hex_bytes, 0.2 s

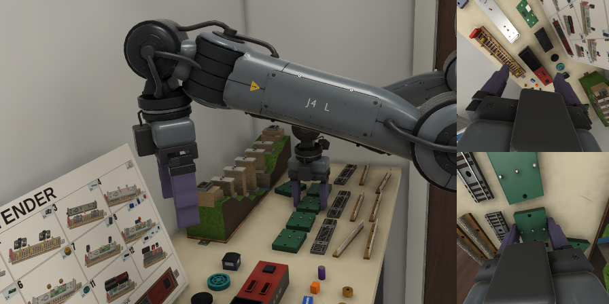R 165 502 1061, 0 100 0, -90 0 43, 60. L -92 252 570, 0 100 0, -31 0 95, 94. Base. Camera 516, -3 31 95, 100 9 0

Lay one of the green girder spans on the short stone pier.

80080080080080080088F800800800800800800000800800800
